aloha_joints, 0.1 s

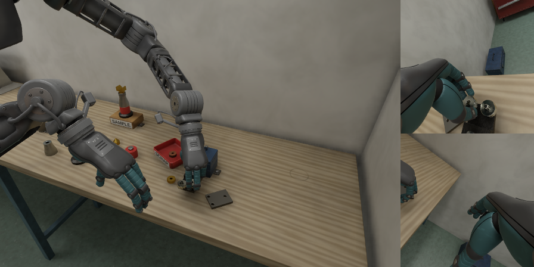R joints 9 5 -39 115 -14 -90 37, 459 -23 200, 0 0 -100, 100 0 0, 96, tips 15 -12 123, 21 106 124, 4 106 125, -13 107 122. L joints 35 45 -63 89 67 -39 -21, 520 173 71, 0 -1 -100, -60 80 -1, 21, tips 15 -26 125, 24 -62 125, 6 -64 126, -11 -43 56. Torso joints 579. Base. Camera 763 -308 597, -34 76 -56, 92 40 -1
[0.616, 0.788, -1.103, 1.547, 1.166, -0.674, -0.364, 0.22, 0.015, -0.026, 0.125, 0.024, -0.062, 0.125, 0.006, -0.064, 0.126, -0.011, -0.043, 0.056, 0.161, 0.087, -0.683, 2.000, -0.236, -1.564, 0.653, 1.00, 0.015, -0.012, 0.123, 0.021, 0.106, 0.124, 0.004, 0.106, 0.125, -0.013, 0.107, 0.122, 0.579, 0.000, 0.000, 0.000]

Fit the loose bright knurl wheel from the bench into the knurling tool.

[0.612, 0.780, -1.105, 1.532, 1.169, -0.665, -0.377, 0.07, 0.015, -0.031, 0.124, 0.023, -0.060, 0.125, 0.006, -0.061, 0.125, -0.010, -0.042, 0.058, 0.161, 0.087, -0.683, 1.999, -0.236, -1.564, 0.653, 1.00, 0.015, -0.012, 0.123, 0.021, 0.106, 0.124, 0.004, 0.106, 0.125, -0.013, 0.107, 0.122, 0.579, 0.000, 0.000, 0.000]
